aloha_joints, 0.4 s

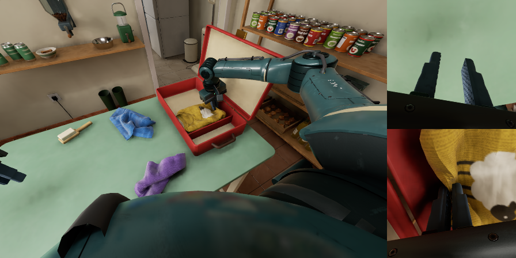R joints 82 51 -97 78 75 -83 -150, 526 -390 47, 0 -26 -97, -1 97 -26, 4. L joints 75 61 -72 101 87 -93 17, 459 305 137, 0 -8 -100, -36 -93 8, 28. Torso joints 379. Base. Head -29 49. Camera 98 -37 504, 58 -32 -75, -48 -88 0
[1.301, 1.066, -1.252, 1.758, 1.527, -1.625, 0.304, 0.26, 1.434, 0.884, -1.701, 1.363, 1.302, -1.446, -2.616, 0.04, 0.379, 0.000, 0.000, 0.000, -0.500, 0.850]

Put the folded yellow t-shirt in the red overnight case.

[1.301, 1.066, -1.252, 1.758, 1.527, -1.625, 0.304, 0.26, 1.425, 0.873, -1.705, 1.355, 1.294, -1.443, -2.609, 0.00, 0.379, 0.000, 0.000, 0.000, -0.499, 0.850]
